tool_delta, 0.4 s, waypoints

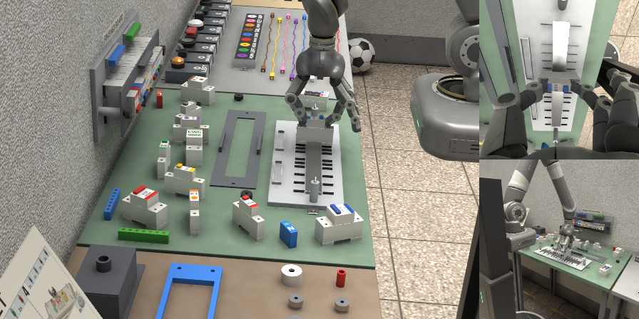R 210 741 1686, 1 100 0, 100 -1 -9, 37, tips 0 -31 175, 30 95 176, 0 29 178, -30 95 176. Camera 837, 2 45 89, 100 -4 0

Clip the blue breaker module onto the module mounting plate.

R501500506500500499485t500531487i500501500m500452475r500501500
